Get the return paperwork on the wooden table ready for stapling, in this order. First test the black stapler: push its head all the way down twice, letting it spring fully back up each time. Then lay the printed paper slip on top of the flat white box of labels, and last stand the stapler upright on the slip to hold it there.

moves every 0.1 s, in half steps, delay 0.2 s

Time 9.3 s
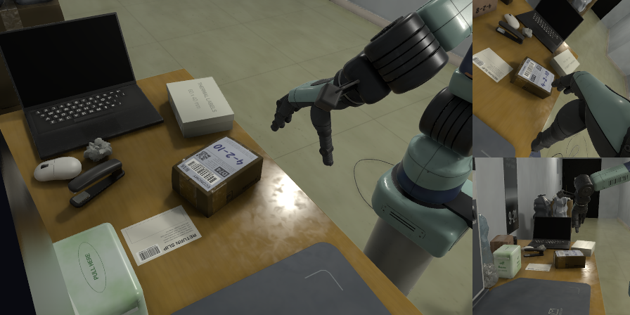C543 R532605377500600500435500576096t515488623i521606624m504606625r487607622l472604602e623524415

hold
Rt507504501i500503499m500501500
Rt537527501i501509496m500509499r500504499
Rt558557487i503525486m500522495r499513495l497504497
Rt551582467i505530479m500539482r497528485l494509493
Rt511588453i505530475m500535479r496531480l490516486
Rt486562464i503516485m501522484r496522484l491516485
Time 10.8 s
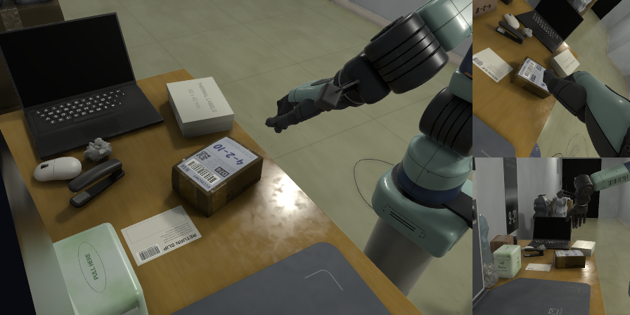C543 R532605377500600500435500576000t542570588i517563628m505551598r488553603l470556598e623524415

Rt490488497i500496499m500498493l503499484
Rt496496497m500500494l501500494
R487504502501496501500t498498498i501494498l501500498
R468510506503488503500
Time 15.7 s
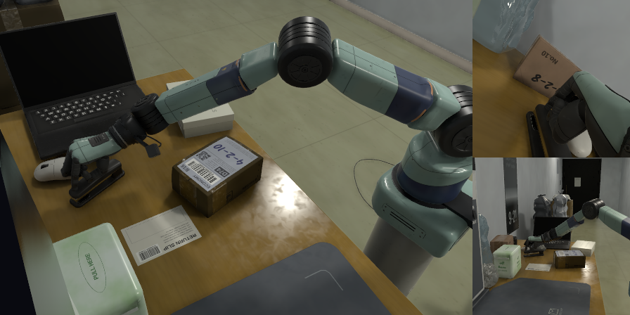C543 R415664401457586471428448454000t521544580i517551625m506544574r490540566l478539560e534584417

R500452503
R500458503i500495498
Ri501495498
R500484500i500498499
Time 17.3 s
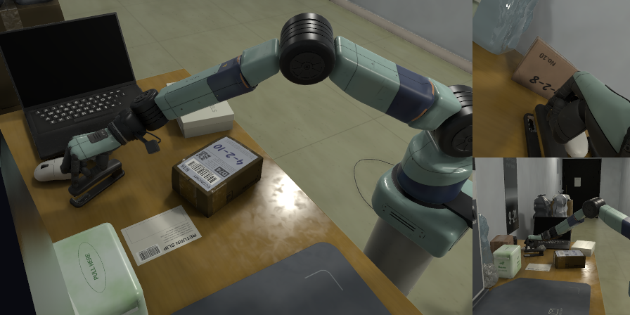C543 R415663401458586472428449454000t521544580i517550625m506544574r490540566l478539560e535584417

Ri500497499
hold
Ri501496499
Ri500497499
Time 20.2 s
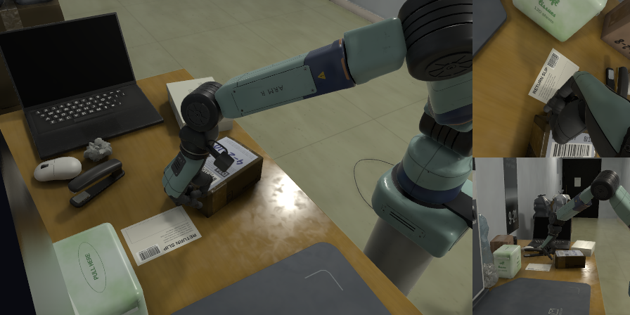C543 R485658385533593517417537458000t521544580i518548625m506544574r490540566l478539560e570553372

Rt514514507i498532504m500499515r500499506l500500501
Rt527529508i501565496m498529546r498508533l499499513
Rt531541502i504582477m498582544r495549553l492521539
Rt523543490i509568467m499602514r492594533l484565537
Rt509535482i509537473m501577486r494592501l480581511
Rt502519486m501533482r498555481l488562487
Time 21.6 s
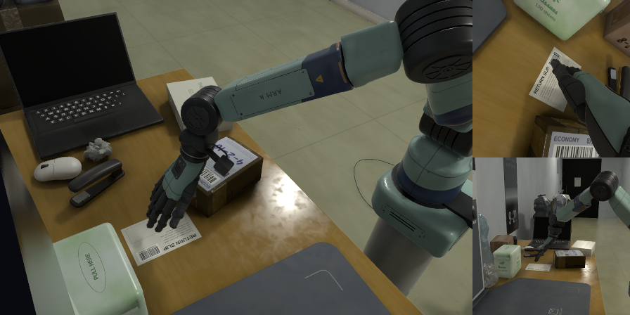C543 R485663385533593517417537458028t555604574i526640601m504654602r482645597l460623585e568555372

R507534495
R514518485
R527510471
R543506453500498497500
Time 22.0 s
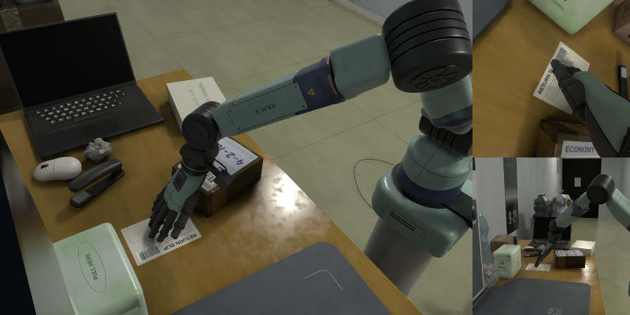C543 R486670385533593517417537458028t555604574i526640601m504654601r482645597l460623585e566557371

R556504445500492497500
R566502446501486496500m503497504
R573502459501480496500
R580502478501476496500m504496505
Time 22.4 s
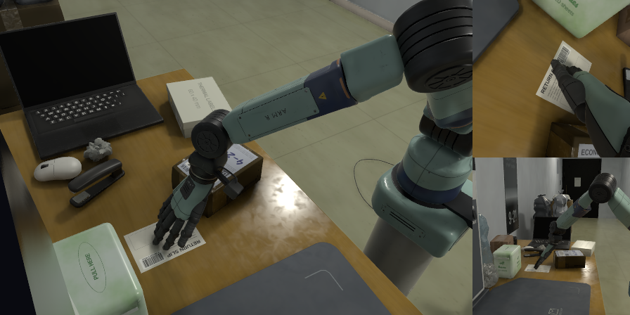C543 R492670379532593517417536457029t555604574i526640601m502656599r482645597l460623585e572554368

R584504504500474497500m503495506
R586504527500472497500m503494506
R584504547500472497500m503494506
R582502562501474496500m502494506e521456557
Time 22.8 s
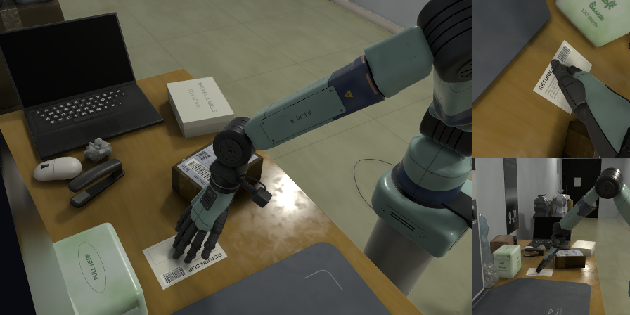C543 R503670376529593521423536448029t555604574i526640601m504656599r482645597l460623585e578548371

R579502567501474496500
R578502569503474497500
R577504570503474497500m500494506
R575504569503474497500
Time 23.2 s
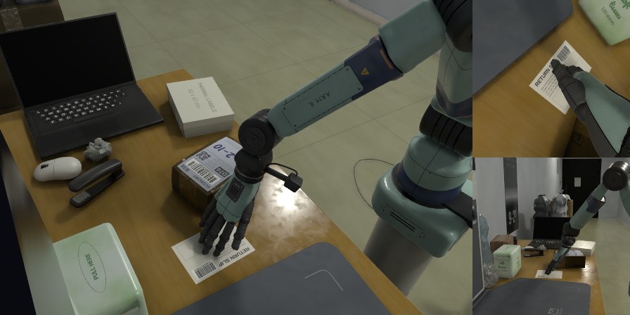C543 R515670385526593524431536437028t555604574i526640601m506654600r482645597l460623585e582541381

R574504570501474496500m499494507
R574504568501474496500
R574504568501474496500
R574504568504474496500
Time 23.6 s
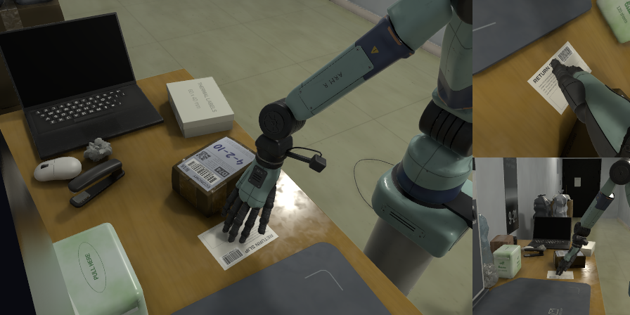C543 R527670397522594528441535427028t555604574i526640601m504654601r482645597l460623585e585536389

R574504568504474496500m501495506
R572504566504474496500
R572504566503474497500m501494507
R572504566503474497500
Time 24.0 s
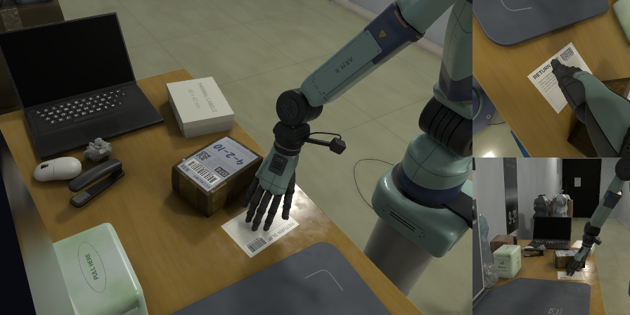C543 R537670406518593531450536421028t555604574i526640601m504654601r482645597l460623585e588532397

R569504564503474497500
R566504561504474496500m502494506
R559504554504478496500
R549504545504482496500m503494506
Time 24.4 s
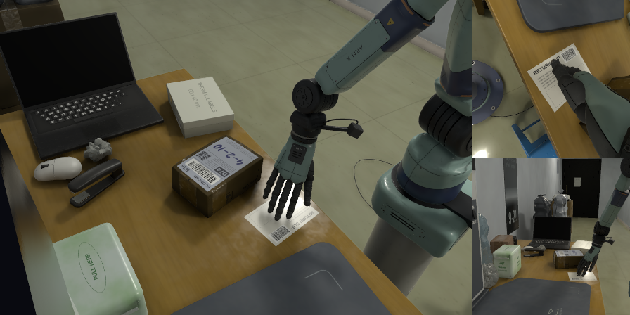C543 R547670416514594533461535415028t555604574i526640601m503654602r482645597l460623585e592530403

R535504532503486497500
Rm503494507
hold
Rm502495506
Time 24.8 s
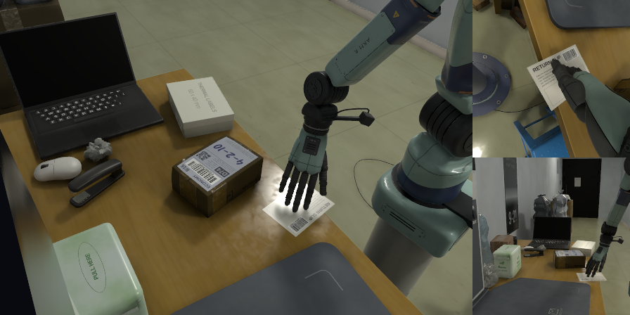C543 R554670423511594534470535412028t555604574i526640601m504653602r482645597l460623585e593529406

hold
Rm502496505
hold
R504498501
R504488501m503495505
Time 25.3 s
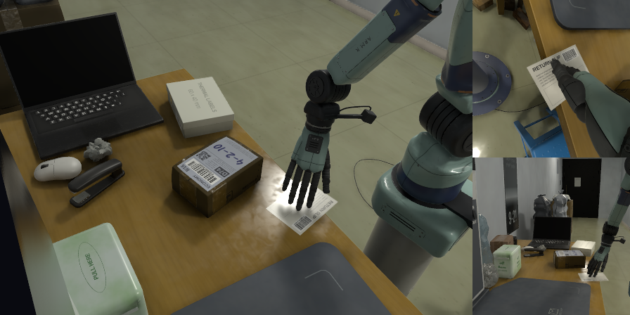C543 R555670423511594534470535411028t555604574i526640601m504654602r482645597l460623585e593529406

R501468501
R501448501
R499438501m499501498
R500440500m498504495
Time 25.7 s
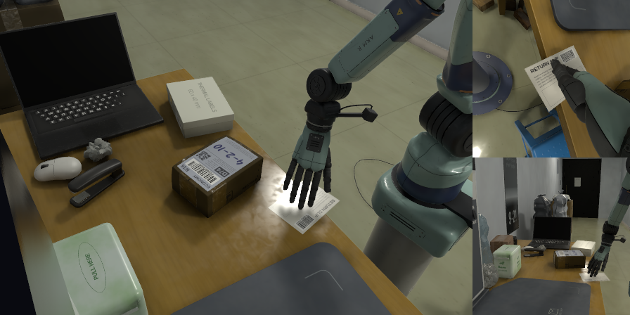C543 R555667423511593534471536411026t555604574i526640601m507649607r482645597l460623585e598528406

R500458500m498504495
Rm499503497
hold
hold
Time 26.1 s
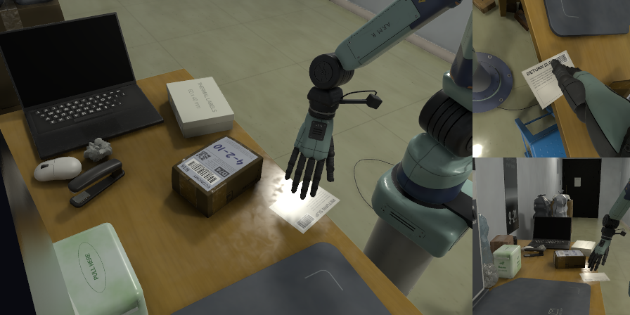C543 R555659423511593535471537412027t555604574i526640601m505652603r482645597l460623585e608525408

hold
hold
Rt511492505i499498502m499498503r500499501
Rt523467521i497487512m499487511r501494506l501499502
Rt514437538i496474519m499470519r503482515l503496506
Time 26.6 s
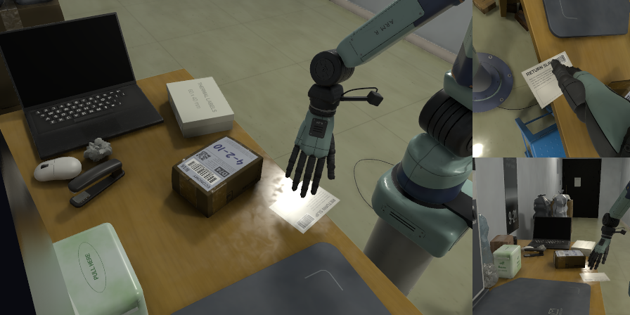C543 R555658423512593535471537412028t555604574i526640601m505653602r482645597l460623585e608525408

Rt480414545i496473517m500465518r504477518l507489512
Rt442414530m500468511r504472516l509488512
Rt450444513i499489505m500481505l508487511
Rt466470499r501486505
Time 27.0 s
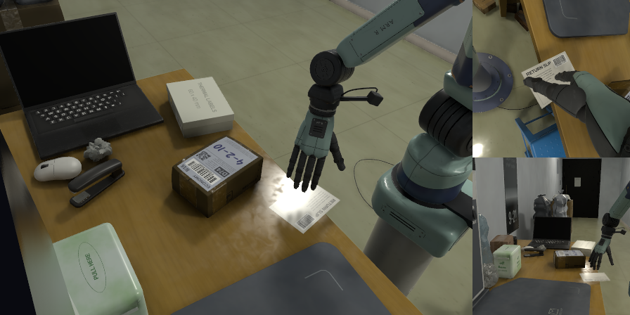C543 R555658423512593535471537412070t563532619i522613621m504621622r486625614l465616594e608525408

Rt487489497l502495504
Rt493495498m500499500
hold
hold
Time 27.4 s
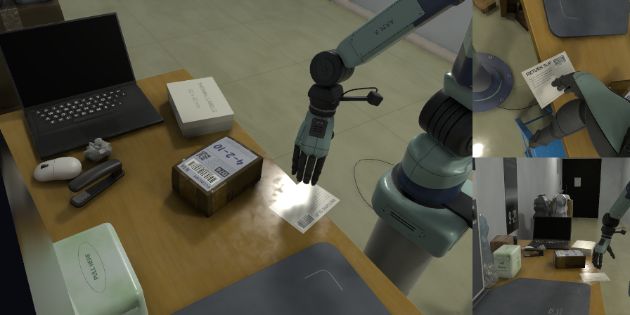C543 R555658423512593535471537412096t517489623i521606624m504607626r487607621l471604603e608525408

hold
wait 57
R501500501494500503500t500509502i500494502m500495500r500494500l500497502
R503502500485500505500t500518502i500484502m500488500r500487500l501491505
R507504501473500508500i500485501m500488500r500487500
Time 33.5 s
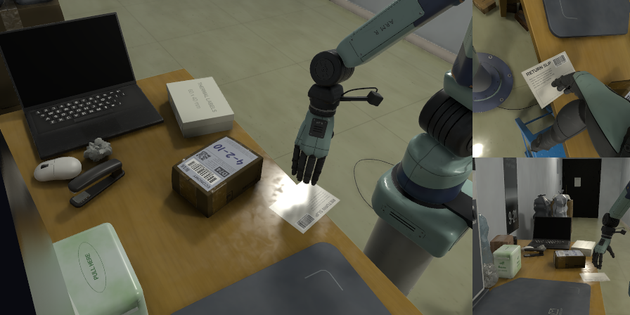C543 R555658423511593535471537412096t515489623i521605625m504605625r487605621l472604602e608525408

R509508502462500512500t500512500m500488500r500487500l501491504
R509512502457500515500t500510500i500493499m500488500r500487500l500491503
R507516504453500516500t500511500i500490500m500488500r500487500l500491502
R507520504453500516500t500512500i500489500m500488500r500488500l500486501
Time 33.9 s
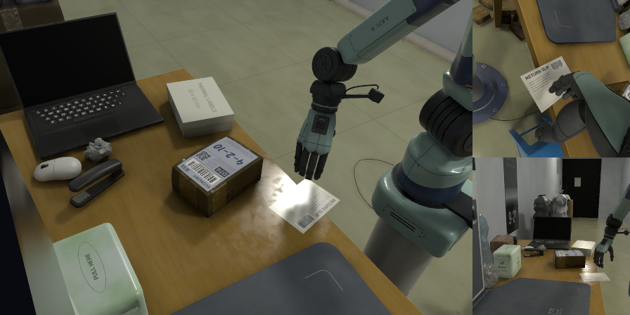C543 R556660423506599515470516406063t515510625i521587626m504587625r487586621l473590609e604526410

R507520504451500518500t500510500i500488500m500488500r500488500l500487500
R507522504451500518500t500509500i500488500m500488500r500489500l500488500
R507524504451500518500t500501499i500498499m500499499r500496500l500495500
R507528504450498516500t501514497i500492499m500496499r500496500l500495500
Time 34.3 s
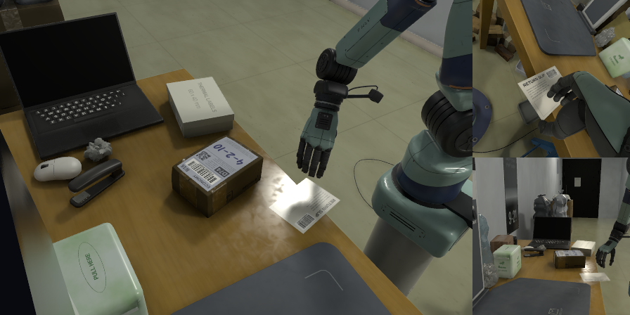C543 R557662422498600492469492405038t515521625i521574626m504574626r487572621l472576609e588531415

R510530504450498516500t500503499i500497499r500498500
R509532502450498516500t501516496i499489498m500493499
R509534502451500515500t499497502i500500501m500497501e398596602
R509536502451500515500t500505499i500498500m500499500e408606606
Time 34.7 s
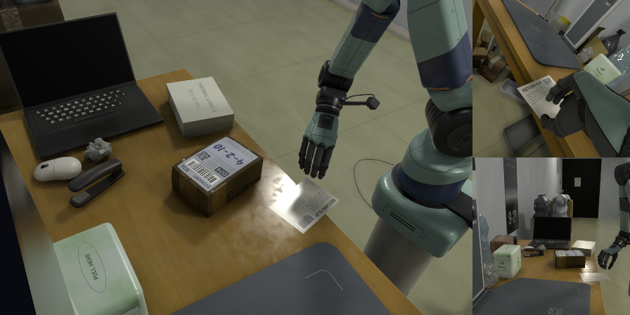C543 R558667422489593466472464411024t516529623i521567624m504570624r487569621l472571609e570541428

R509536502451500515500t501515495i500492498m500496499e420612608
R510536501451500515500t500495501i500502500m500500501
R507536498454500515500m500500501
R501532490458500513500m500502501e472598596
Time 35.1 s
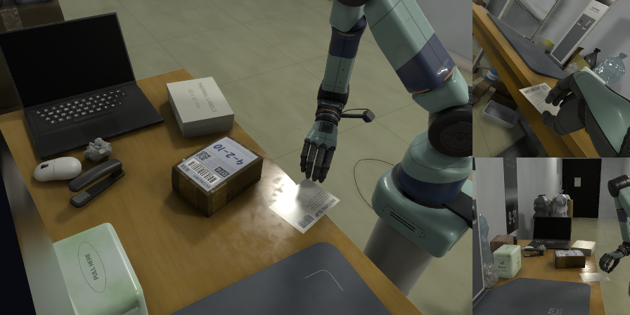C543 R559672421482578440477437426015t516535622i521564624m504567625r487569621l472571609e556558444

R494528483466500510500e491576584
R486518474478500507500e499546554
R483510471
hold
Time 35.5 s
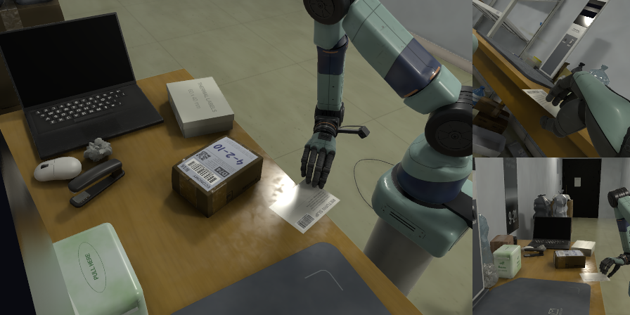C543 R559676418478566428481425437028t515526625i521568625m504568625r487569621l472571609e553572458

R492500488
hold
hold
hold
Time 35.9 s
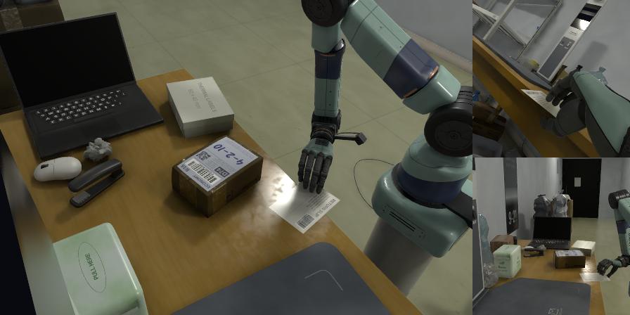C543 R557676416478564427481423439028t515525625i521568625m504568625r487569621l472571609e553572458

hold
Rt500506500i500497501m500495500r500495500l500495500
hold
Rt500506500i500495500m500495500r500495500l500495500
Rt500505500i500493500m500495500r500495500l500495500
Rt500505500i500493500m500495500r500495500l500495500
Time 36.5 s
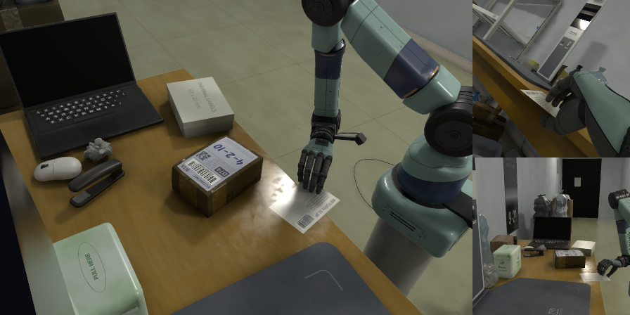C543 R557676416478564427481423439020t515530625i521566626m504564625r487564621l472567609e553572458

Rt500505500i500494500m500495500r500495500l500495500
Rt500505500i500493500m500495500r500495500l500495500
Rt499500500i500493500m500494500r500495500l500495500
Rt500505499i500497499m500498499r500494500l500494500
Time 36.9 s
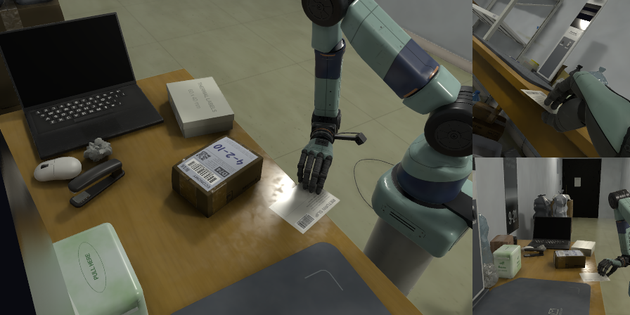C543 R557676416478564427481423439009t515535625i521558626m504559626r487558621l472560609e553572458

Rt501510497i500496498m500498498
R500502500t501515495i500495497
Rt501513495m500498498
R499488499r501496498
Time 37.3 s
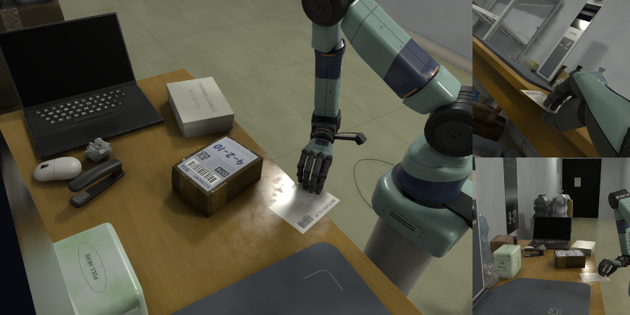C543 R557676416477564427481423439006t515536625i521556626m504558625r487554622l472554609e553572458

R497466497i499495498m500497499
R496434496t501510497
R493402496i499494498r500497499
R489380498501504499500e571380435
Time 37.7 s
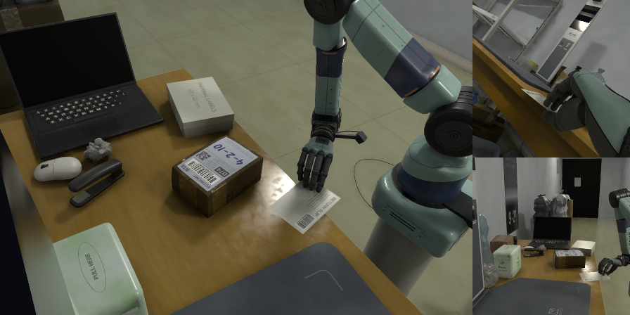C543 R556672415477564426481423439002t516540623i521557625m504557625r488552621l472554609e555568457

R484368499500512500500t500505499i500493498e590374428
R480366504500524500500m500499500l501499500e606378426
R479370508500536500500r501498499e619384427
R474376514501544499500t500505499i499494498m500498500
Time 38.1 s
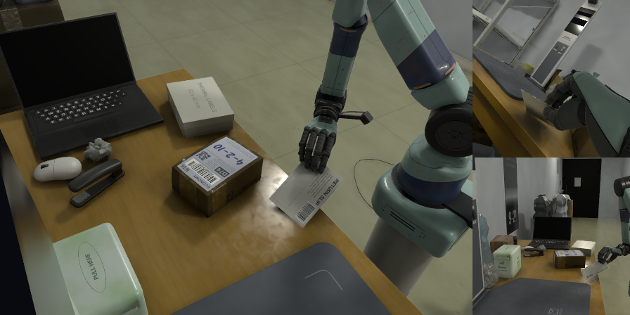C543 R554650416473565429476424440000t516542623i521554625m504555624r487552621l472554609e567549446

R470382518500548500500l500499500
R463386526500550500500l500499500
R456392533500552500500t500506498i500493498l500498500
R449398540500552500500m500499500
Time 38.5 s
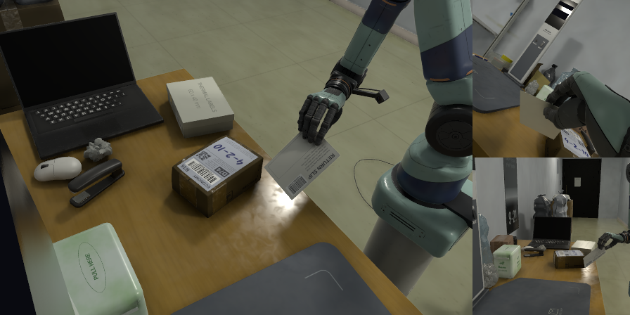C543 R548631419456566439461425447000t516542623i521554625m504554624r488551621l473552609e588533434

R442404545501552499500
R439412552501552499500t501507498i499493497m500498499
R432420557501552499500i499492497
R426432565500552500500
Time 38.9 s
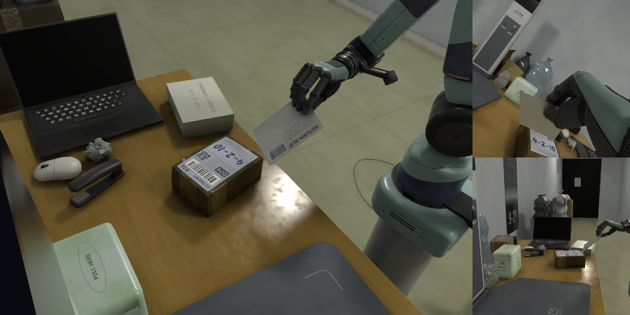C543 R540618426443567452449425457000t516542623i521554626m504553625r488551621l473551609e610525422

R421442568500552500500
R418452574501552499500
R415462574501552499500
R414470579501552499500
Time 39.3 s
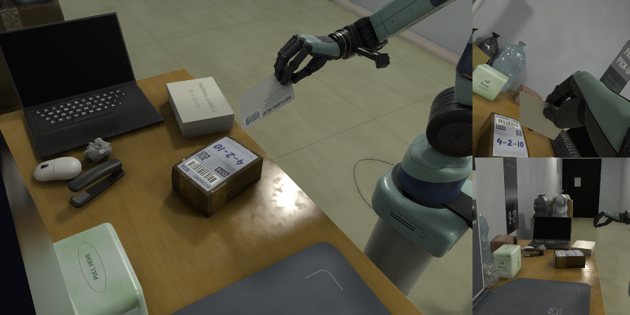C543 R527608437433567469439426473000t516542624i521554626m504553624r488551621l473551609e621524416

R413482580501552499500
R410490580503552497500
R409500582503552497500
R409508582503552497500
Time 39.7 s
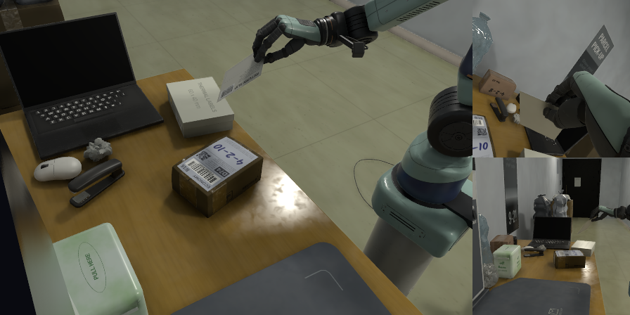C543 R512603452427568491432427493000t516542624i521554626m504553624r488551621l473551609e621524416

R411516582503552497500
R411524582501552496500
R413532580501552496500
R411540579500552497500e396520510
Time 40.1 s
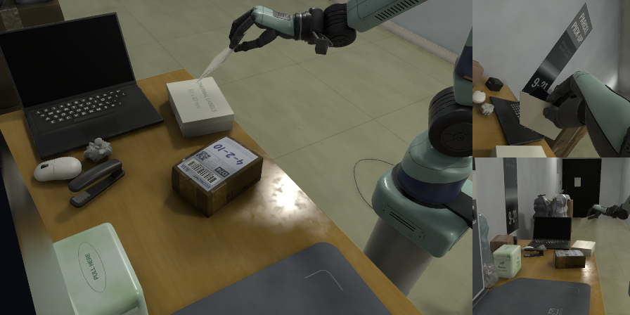C543 R500605464428569509432427510000t516542624i521554626m504553624r488551621l473551609e612525418

R413548577500552497500e381526502
R415556574503552497500
R422566570503550497500
R432570560503546497500r500499500
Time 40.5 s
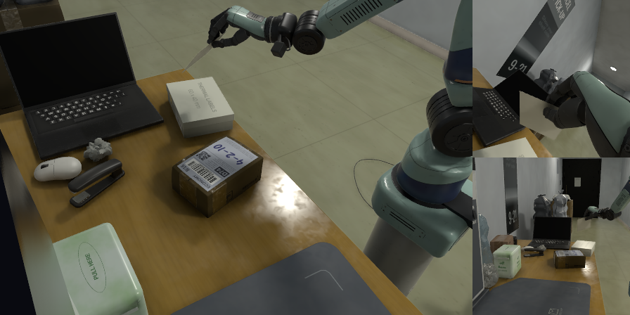C543 R485612478435570530438428531000t516542624i521554626m504553624r488551621l473551609e596528420

R445572548501542496500
R460566531501534496500
R477558519503526497500
R488542510501518499500
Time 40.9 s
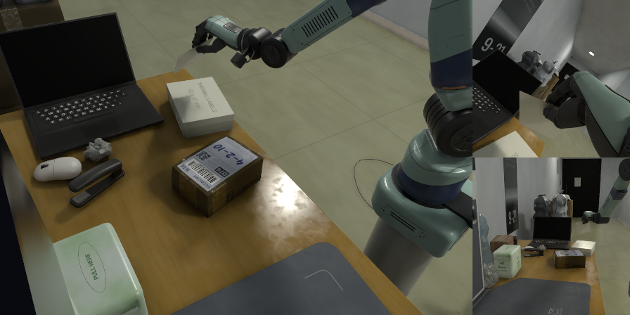C543 R478621486443571542444429543000t516542624i521554626m504553624r488551621l473551609e578535417

hold
hold
hold
hold
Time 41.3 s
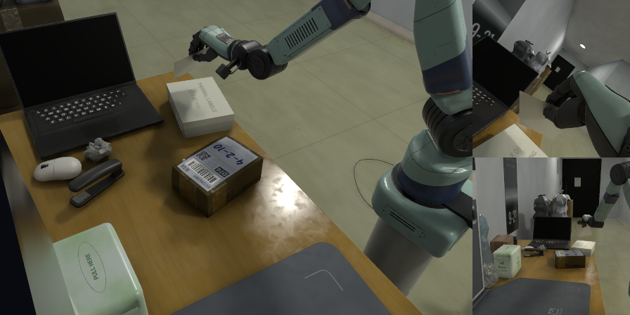C543 R476626487447571547447429547000t516542624i521554626m504553624r488551621l473551609e572539415

hold
R498518496500504500500
R498534493500508500500
R504550487500510500500
R511554483500510500500
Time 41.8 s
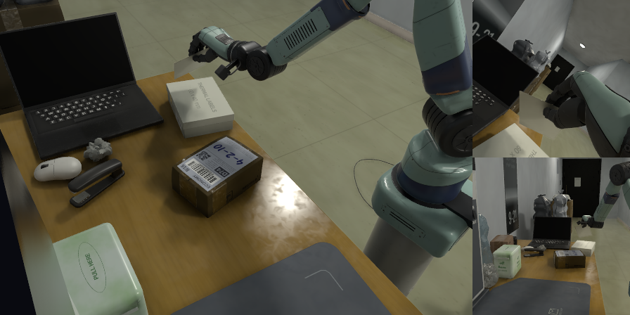C543 R476628487448571548448429548000t516542624i521554626m504553624r488551621l473551609e571540415

R520556475
R526554472t500506498m501497499
R529554472
R527554473t500505498i500494498m500498499
